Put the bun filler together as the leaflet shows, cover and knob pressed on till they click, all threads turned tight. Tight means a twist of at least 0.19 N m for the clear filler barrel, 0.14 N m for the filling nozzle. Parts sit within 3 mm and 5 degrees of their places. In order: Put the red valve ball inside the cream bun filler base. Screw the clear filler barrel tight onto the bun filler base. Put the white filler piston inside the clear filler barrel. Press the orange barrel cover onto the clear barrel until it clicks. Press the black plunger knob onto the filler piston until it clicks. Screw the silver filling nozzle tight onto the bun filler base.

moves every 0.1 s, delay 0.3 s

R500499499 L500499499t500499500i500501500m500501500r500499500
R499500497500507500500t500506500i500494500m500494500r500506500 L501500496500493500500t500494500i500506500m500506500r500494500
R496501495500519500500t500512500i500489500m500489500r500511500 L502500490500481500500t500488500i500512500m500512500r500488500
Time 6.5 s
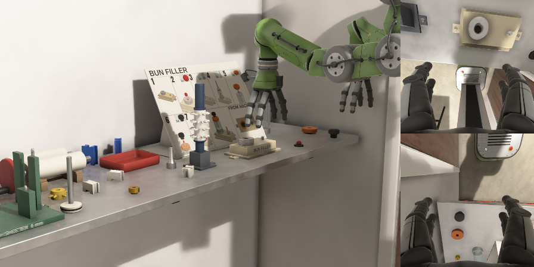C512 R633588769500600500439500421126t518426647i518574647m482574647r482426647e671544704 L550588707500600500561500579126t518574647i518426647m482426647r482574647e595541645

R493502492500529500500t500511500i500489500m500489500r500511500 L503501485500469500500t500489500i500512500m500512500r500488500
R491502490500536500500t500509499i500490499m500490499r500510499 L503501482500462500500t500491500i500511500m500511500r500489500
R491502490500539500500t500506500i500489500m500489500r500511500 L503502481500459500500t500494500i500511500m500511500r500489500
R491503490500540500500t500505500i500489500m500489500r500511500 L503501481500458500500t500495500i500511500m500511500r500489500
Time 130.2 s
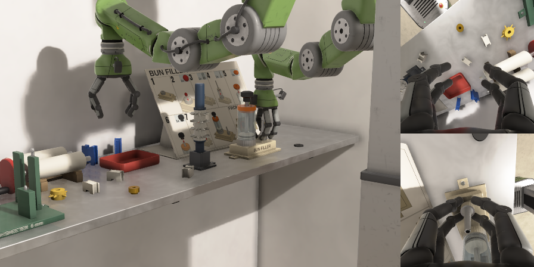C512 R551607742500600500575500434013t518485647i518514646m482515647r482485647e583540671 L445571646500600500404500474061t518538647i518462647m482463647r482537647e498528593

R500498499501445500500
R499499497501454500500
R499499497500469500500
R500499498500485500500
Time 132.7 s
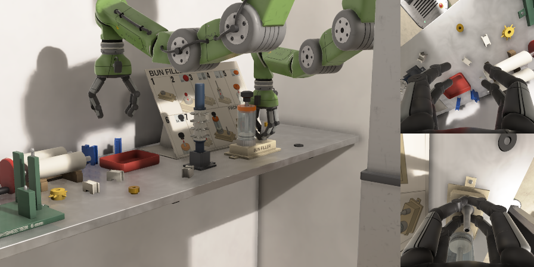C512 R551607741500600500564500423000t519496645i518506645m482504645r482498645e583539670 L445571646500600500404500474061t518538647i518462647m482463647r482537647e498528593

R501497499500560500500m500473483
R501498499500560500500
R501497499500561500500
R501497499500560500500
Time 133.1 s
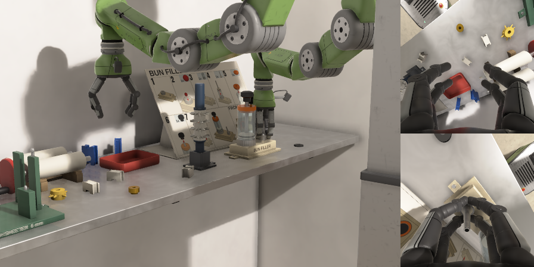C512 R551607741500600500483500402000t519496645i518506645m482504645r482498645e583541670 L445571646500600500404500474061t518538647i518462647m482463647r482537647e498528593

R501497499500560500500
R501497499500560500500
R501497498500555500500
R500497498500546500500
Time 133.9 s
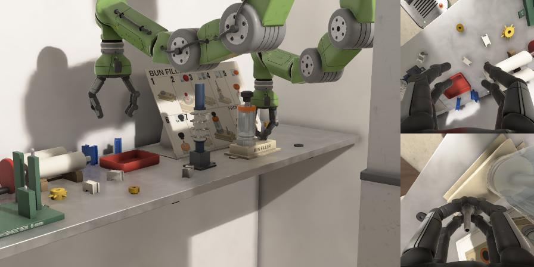C512 R551607741500600500400500505000t519496645i518506645m482504645r482498644e583544670 L445571646500600500404500474061t518538647i518462647m482463647r482537647e498528593

Ri500471482m500473482r500525483
R501497499500499500500t499513492i500479488m500481488r500517489
R501497499500498500500t499500498i500495497m500497497r500501498
R501497499500496500500t499491501i500506501m500509501r500489502
R501497499500485500500t499490501i500508501m500511502r500487503
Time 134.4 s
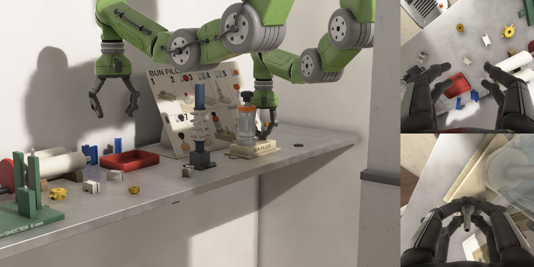C512 R551607741500600500400500506000t519496645i518506645m482504645r482498644e583544670 L445571646500600500404500474061t518538647i518462647m482463647r482537647e498528593

R502497499501470500500t499490502i500508501m500512503r500487503
R502499499501455500500t499493501i500506501r500491502
R502500499500445500500t500498500i500503500m500502500r500497500
R501500499500441500500t500501500i500499500r500501500
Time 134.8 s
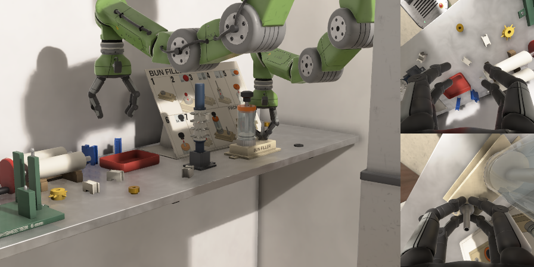C512 R551607742500600500400500490010t519487646i518513647m482511646r482489646e583544670 L445571646500600500404500474061t518538647i518462647m482463647r482537647e498528593

R500500498500439499500m500499500
R500499498500439499500t500502500
R500499498500439500500
R500499498500440500500
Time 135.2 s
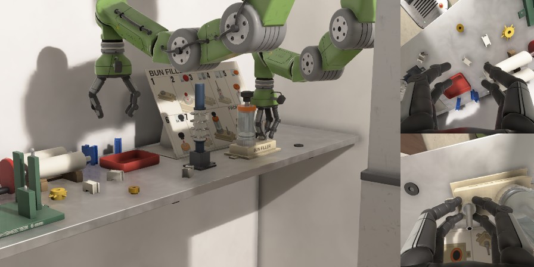C512 R551607742500600501445500416015t518485647i518515647m482515646r482485647e583542670 L445571646500600500404500474061t518538647i518462647m482463647r482537647e498528593

R501499499500440500500
R501499499500439500500
R501499499500439500500
R500499498501440500500
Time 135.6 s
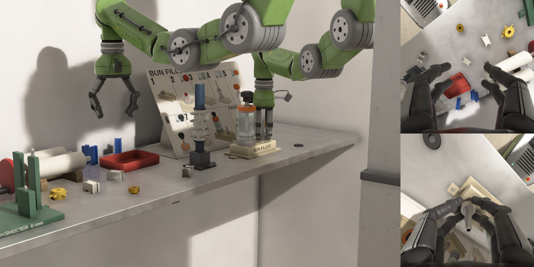C512 R551607742500600500529500404013t518486647i518514647m482515647r482486647e583541671 L445571646500600500404500474061t518538647i518462647m482463647r482537647e498528593

R500499498501440500500
R500498499500439500500
R500498499500441500500
R500499498500449500500
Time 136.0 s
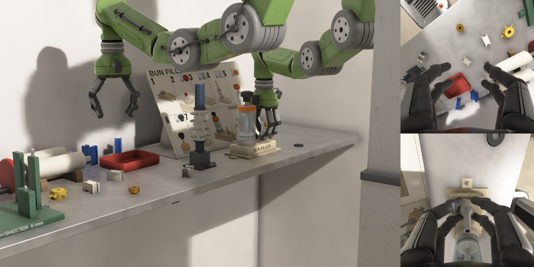C512 R551607742500600501587500451013t518486647i518514647m482515647r482485647e583539670 L445571646500600500404500474061t518538647i518462647m482463647r482537647e498528593

R500499497500460500500
R500499498500477500500
hold
R500499498
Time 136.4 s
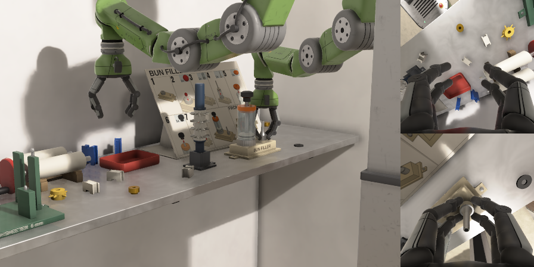C512 R551607741500600500596500527013t518486647i518514647m482515647r482485647e583537671 L445571646500600500404500474061t518538647i518462647m482463647r482537647e498528593

hold
Rt500503500i500497500m500497500r500503500
Rt500505500i500495500m500494500r500506500
R500499499500501500500t500505500i500495500
R500499499500502500500t500505500i500495500m500494500r500506500
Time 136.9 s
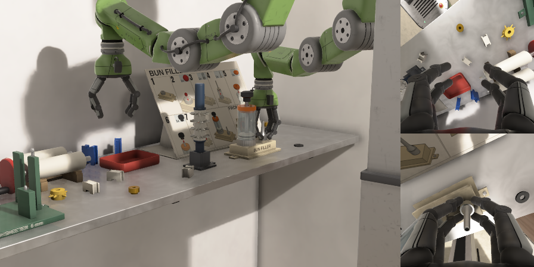C512 R551607741500600500592500540013t518486647i518514647m482515647r482486647e583537671 L445571646500600500404500474061t518538647i518462647m482463647r482537647e498528593

Rt500505500i500494500m500494500r500501500
Ri500499499m500496499r500502499
R501499499500501500500t500508496i500488494m500487494r500514494
R501499498500502500500t500515491i500477487m500477486r500525487
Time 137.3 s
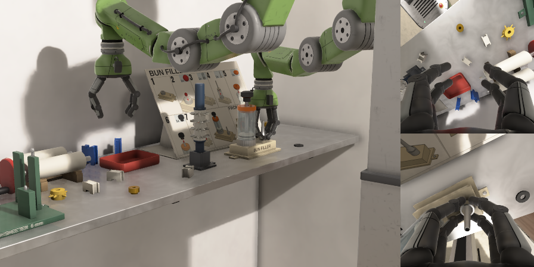C512 R551607741500600500592500538001t518492647i518509647m482509648r482491648e583537671 L445571646500600500404500474061t518538647i518462647m482463647r482537647e498528593

R501499499501504500500r500524487
R500498499501515500500t499515492i500477488m500478488r500523487
R500498499500530500500
R500498499500545500500r500522488
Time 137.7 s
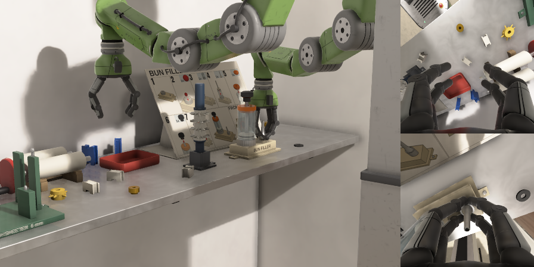C512 R551607741500600500593500536000t519495646i518507646m482505646r482494646e583537671 L445571646500600500404500474061t518538647i518462647m482463647r482537647e498528593

R500498499500554500500t499515492i500477487m500477487r500524487
R500498499501559500500t499517491i500474485m500474485r500526485
R500498499501560500500t499519489i500471482m500472482r500529482
R500498499500560500500t499520488i500470481m500470481r500530481
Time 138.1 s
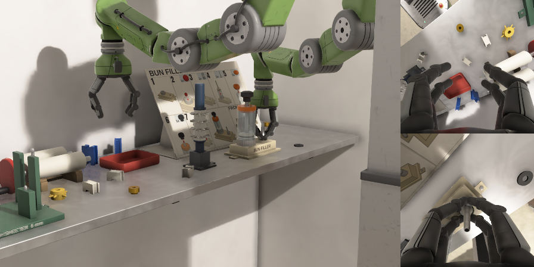C512 R551607741500600500599500488000t519495646i518506646m482505646r482494646e583539671 L445571646500600500404500474061t518538647i518462647m482463647r482537647e498528593

R500498499500560501500
R501497499500561500500
R501497499500561500500
R500498499500560500500
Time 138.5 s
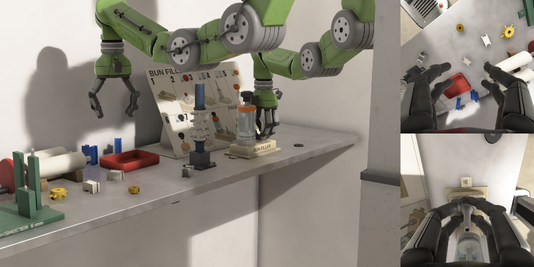C512 R551607741500600500556500417000t519495645i518506645m482505646r482495646e583541670 L445571646500600500404500474061t518538647i518462647m482463647r482537647e498528593

R500497499500560500500
R501497499500560500500
R501497499500561500500
R500497499500561500500
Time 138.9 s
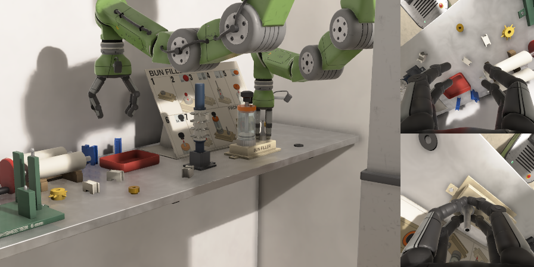C512 R551607741500600500472500404000t519495645i518506645m482505646r482495646e583543670 L445571646500600500404500474061t518538647i518462647m482463647r482537647e498528593

R500497499500559500500
R501497499500550500500
R501497499500539500500
R501497499500523500500
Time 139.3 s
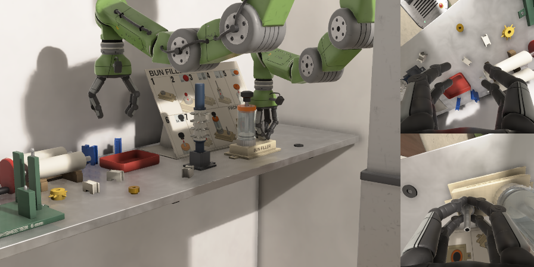C512 R551607741500600500405500469000t519495645i518505645m482505646r482495646e583544670 L445571646500600500404500474061t518538647i518462647m482463647r482537647e498528593

hold
hold
hold
Rt499517490i500474484m500474484r500527484
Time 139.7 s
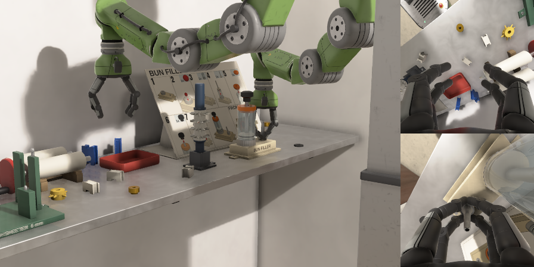C512 R551607741500600500400500506000t519495645i518506645m482505646r482495646e583545670 L445571646500600500404500474061t518538647i518462647m482463647r482537647e498528593

R501497499501499500500t499507495i500487492m500487492r500513492
R501497499501498500500t499495500i500503499m500503499r500497499
R501498499500496500500t499491501i500509501m500509501r500491501
R501498500500484500500t500491501m500509501
R502499500500470500500t500492502i500507502m500508502r500492502
R502501499500455500500t500496501i500504501m500503501r500496501
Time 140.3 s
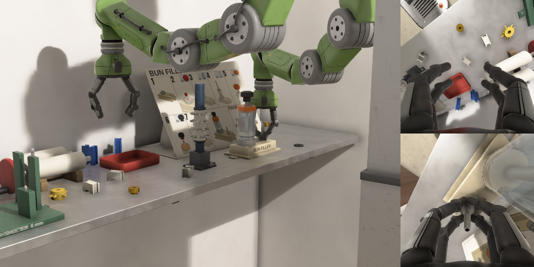C512 R551607741500600500400500504000t519493645i518508645m482507645r482493645e583545670 L445571646500600500404500474061t518538647i518462647m482463647r482537647e498528593

R501502498500445500500t500499500i500503500r500499500
R500501498500441500500t500501500i500501500
R500500498500440500500t500502500i500499500
R500499498501439500500i500498500
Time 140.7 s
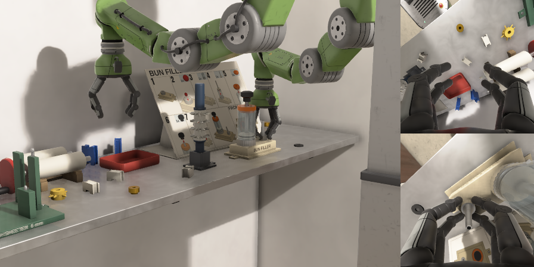C512 R551607742499600500410500456016t519484647i518516647m482515647r482485647e583544671 L445571646500600500404500474061t518538647i518462647m482463647r482537647e498528593

R501499498501439500500i500498500
R501499498500439499500
R501499499500440499500
R500499499500440500500
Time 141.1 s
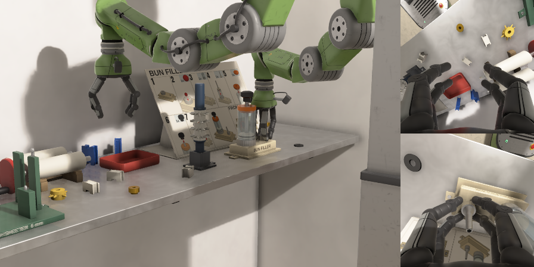C512 R551608742499600500476500403014t519486647i518516647m482515647r482485647e583543670 L445571646500600500404500474061t518538647i518462647m482463647r482537647e498528593

R500499499500439500500
R500499499501439500500
R500499498500440500500
R501499498500440500500
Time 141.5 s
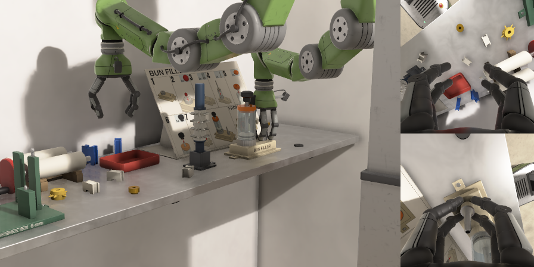C512 R551608742500600500559500419013t519486647i518515647m482515647r482485647e583541671 L445571646500600500404500474061t518538647i518462647m482463647r482537647e498528593

R501499499500441500500
R500499498500449500500
R499499497500460500500
R499499498500477501500
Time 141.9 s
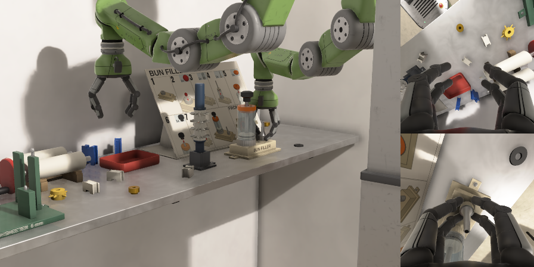C512 R551608742500600500600500503013t519486647i518515647m482514647r482485647e583539671 L445571646500600500404500474061t518538647i518462647m482463647r482537647e498528593

hold
R501499498500499500500
R501499498
Rt500503500i500497500m500497500r500503500
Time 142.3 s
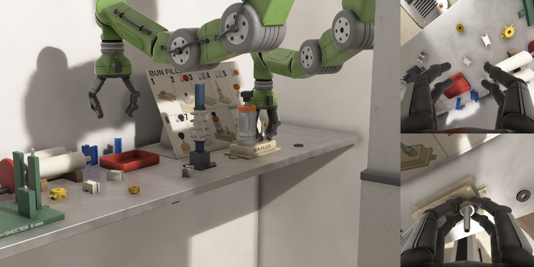C512 R551608741500600500592500540013t519486647i518515647m482514647r482486647e583538671 L445571646500600500404500474061t518538647i518462647m482463647r482537647e498528593

Rt500506500i500494500m500494500r500505500
R500499499500501500500r500505500
R500499499500502500500t500506500i500494500m500494500r500505500
Rt500506500i500494500m500494500r500506500
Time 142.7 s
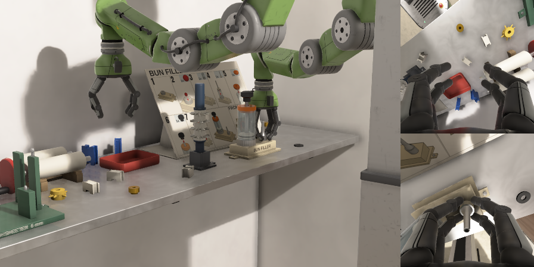C512 R551608741500600500592500540008t519488647i518512647m482512647r482488647e583538671 L445571646500600500404500474061t518538647i518462647m482463647r482537647e498528593

R501499498501501500500t500506497i500491496m500490496r500509496
R501499498501502500500t500518489i500473483m500472483r500528483
Rt500528479i500460468m500460468r500540468
R500498499500504500500t499532478i500457465m500458465r500543466
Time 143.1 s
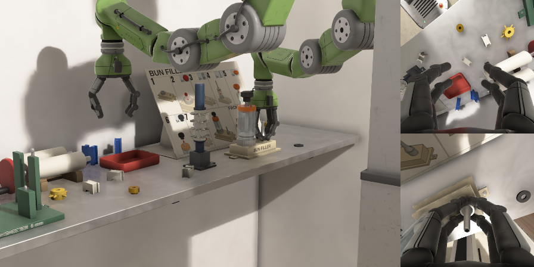C512 R551607741500600500592500538000t519493647i518508647m482507647r482492647e583538670 L445571646500600500404500474061t518538647i518462647m482463647r482537647e498528593

R499497499500515500500t499531478i500456464m500457464r500543465
R499497499500529500500t499528480i500459467m500460468r500540469
R499497499500544501500t499527481i500459468m500461469r500539470
R499497499501555501500t499530478i500456463m500458464r500542465
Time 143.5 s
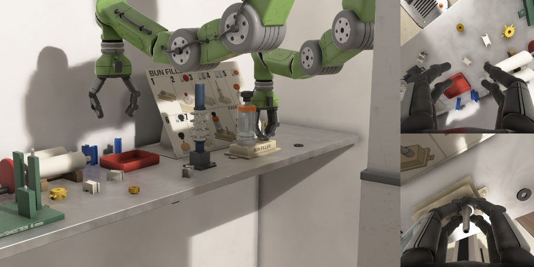C512 R551608741500600500597500523000t520497645i518506645m482504645r482495645e583539670 L445571646500600500404500474061t518538647i518462647m482463647r482537647e498528593

R499497499500560500500
R500497500500560500500
R500497500500560500500t498528480i500457464
R500497500501561500500
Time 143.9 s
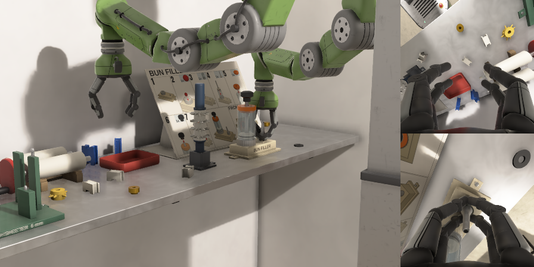C512 R551608741500600500591500458000t520499644i518505645m482504645r482495645e583541670 L445571646500600500404500474061t518538647i518462647m482463647r482537647e498528593

R500497499500561500500t497526481m500459465r500539467
R501498499500561500500i500457463
R501498499500561500500
R501498500500561500500i500456462m500456464
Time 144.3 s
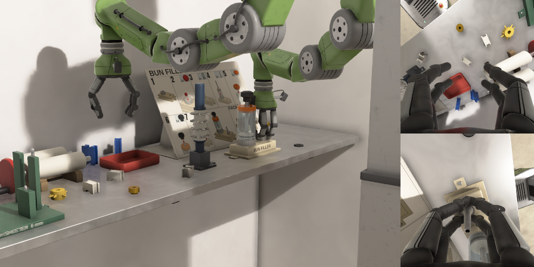C512 R551608741500600500526500404000t520500642i518505646m482505645r482499643e583542670 L445571646500600500404500474061t518538647i518462647m482463647r482537647e498528593

R501499500500561500500t498525482
R502500500500561500500i500455461m500456463
R502500500500560500500m500455462
R502500499500559500500i500454460
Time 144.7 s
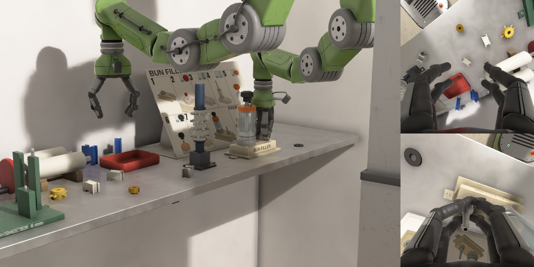C512 R550607741500600500443500418000t520501642i518507647m482506646r482499643e583544670 L445571646500600500404500474061t518538647i518462647m482463647r482537647e498528593

R502499499500551500500r500538468
R502500498500540500500
R502500498500523500500m500457463
hold
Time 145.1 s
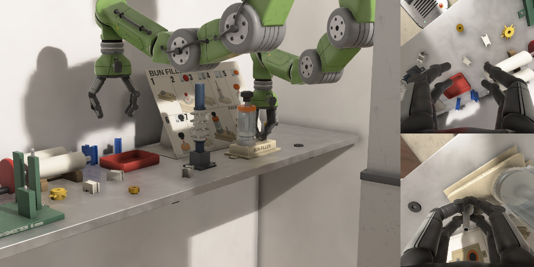C512 R551607741500600500400500492000t520501642i518508647m482505646r482500643e583545670 L445571646500600500404500474061t518538647i518462647m482463647r482537647e498528593

hold
hold
Rt498521485i500457465m500459467r500533473
R502500498500499500500t499508495i500474482m500475484r500517489
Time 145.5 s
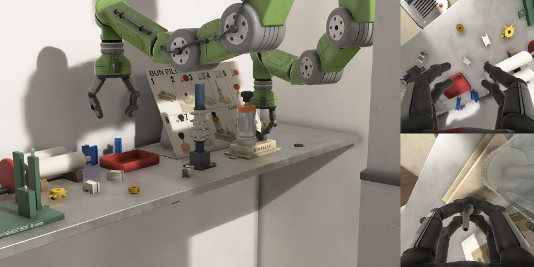C512 R551607741500600500400500506000t520501642i518508647m482507647r482500643e583545670 L445571646500600500404500474061t518538647i518462647m482463647r482537647e498528593

R502500498500498500500t499491503i500497496m500498497r500495501
R503499498500496500500t499484505i500506499m500507500r500486504
R504500499500486500500
R505500499500472500500t499487504m500504500r500487504
R502499499500458500500t498494501i500503500r500492502
R501499499500450500500t499499501i500501500r500497501
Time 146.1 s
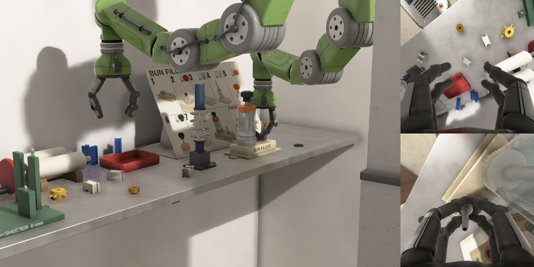C512 R551607741500600500400500497007t520489646i518512646m482512647r482491645e583545670 L445572646500600500404500474061t518538647i518462647m482463647r482537647e498528593

R500499499501446500500t499501500
R500500499501445500500r500501500
R500499498500444499500
R500499498500444499500
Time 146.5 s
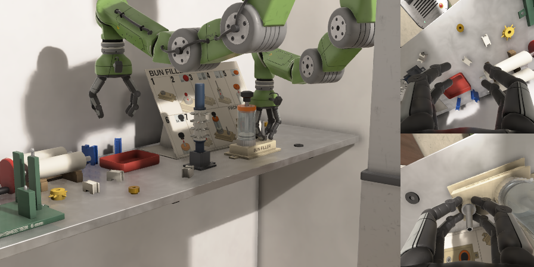C512 R552608742499600500424500435014t519485647i518515647m482514647r482484647e583544670 L445571646500600500404500474061t518538647i518462647m482463647r482537647e498528593

R500499498500445500500
R501499499500445500500
R501499499500445500500
R501499499500445500500
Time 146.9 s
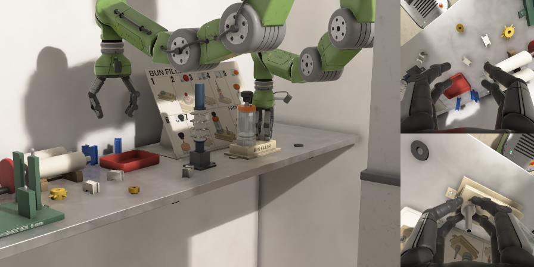C512 R551608742500600500494500400013t518486646i518515647m482514647r482485647e583543671 L445571646500600500404500474061t518538647i518462647m482463647r482537647e498528593

R501499498500445500500
R500499499501445500500
R500499499501445500500
R500499498500446500500
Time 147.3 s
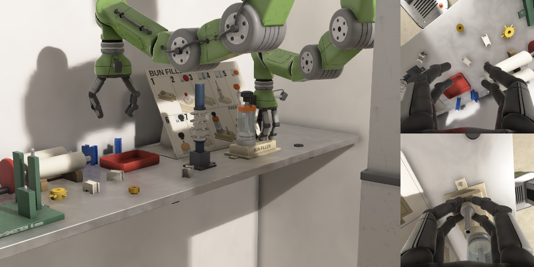C512 R551608742500600500574500433013t518486646i518515647m482514647r482485647e583542671 L445571646500600500404500474061t518538647i518462647m482463647r482537647e498528593

R500499497500453500500
R500499497500464500500
R500499498500479500500
hold
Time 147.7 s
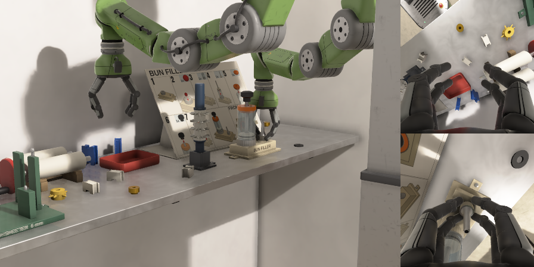C512 R551608741500600500600500492013t518486646i518515647m482514647r482485647e583540670 L445571646500600500404500474061t518538647i518462647m482463647r482537647e498528593

R500499499
hold
Rt500503500i500497500m500497500r500503500
Rt500505500i500495500m500495500r500505500
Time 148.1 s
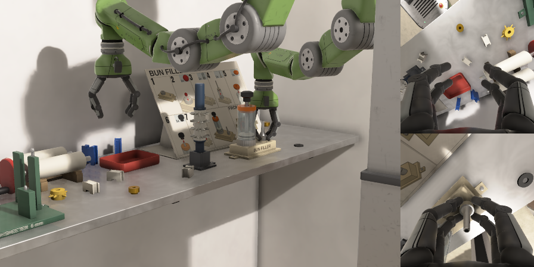C512 R551608741500600500599500510013t518486646i518515647m482514647r482486647e583540670 L445571646500600500404500474061t518538647i518462647m482463647r482537647e498528593

R500499498500501500500i500495500m500495500r500505500
R500499498500502500500t500505500i500495500m500495500r500505500
Rt500501500i500495500m500495500r500506500
R501499499500501500500i500494500m500499500r500506500
R501499499500501500500t500507497i500491496m500491496r500509496
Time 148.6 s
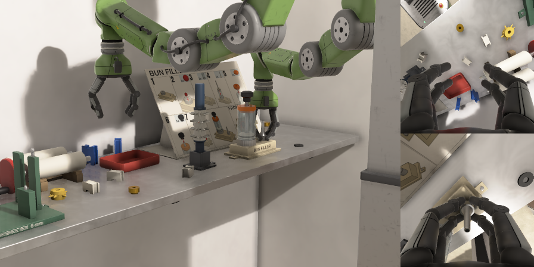C512 R551608741500600500600500509003t518491647i518510647m482510647r482490647e583540670 L445571646500600500404500474061t518538647i518462647m482463647r482537647e498528593

R501499499500502500500t500521489i500474484m500472484r500526484
R500499499500504500500t500532480i500459468m500458468r500541467
R500498499501515500500t499532477i500457463m500457463r500544462
R500498499501528500500t499528479i500459465m500461466r500542464
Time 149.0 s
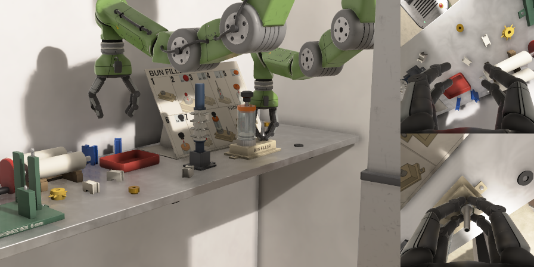C512 R551608741500600500600500507000t519494646i518506646m482506646r482494646e583540671 L445571646500600500404500474061t518538647i518462647m482463647r482537647e498528593

R500497499501543500500t499527480m500461467r500541465
R500497499500553501500
R499497500500558501500
R499498501500558500500t497526481
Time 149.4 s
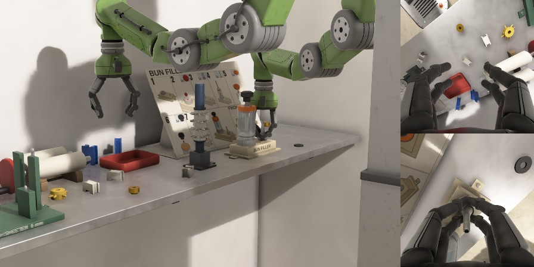C512 R552608741500600500592500461000t520499643i518503644m482504644r482497645e583541670 L445571646500600500404500474061t518538647i518462647m482463647r482537647e498528593

R499498501500559500500t497525482
R500498501501557500500
R500499500500549500500i500458463
R501499500500539500500m500458466r500539466
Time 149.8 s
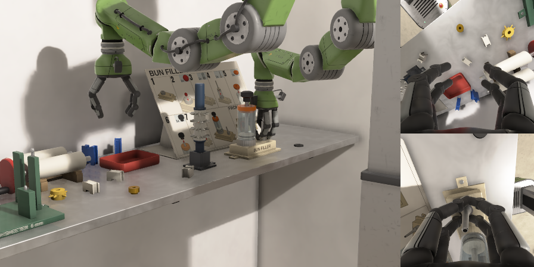C512 R551608741500600500533500406000t521500642i518505646m482504644r482498644e583543670 L445571646500600500404500474061t518538647i518462647m482463647r482537647e498528593

R501499501500523500500
hold
hold
Rm500457464r500538467
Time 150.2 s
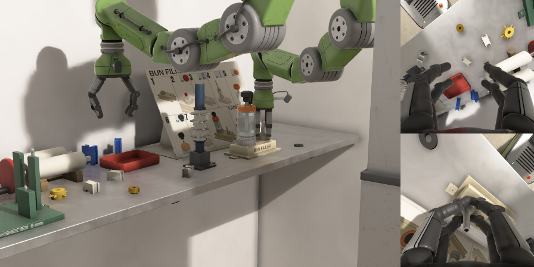C512 R551608741500600500489500401000t521500642i518506646m482504645r482499644e583544670 L445571646500600500404500474061t518538647i518462647m482463647r482537647e498528593

R501499499500502500500
R501499499500513500500
R501499499500525500500
R501499499500537500500
R502499500501545500500i500455461
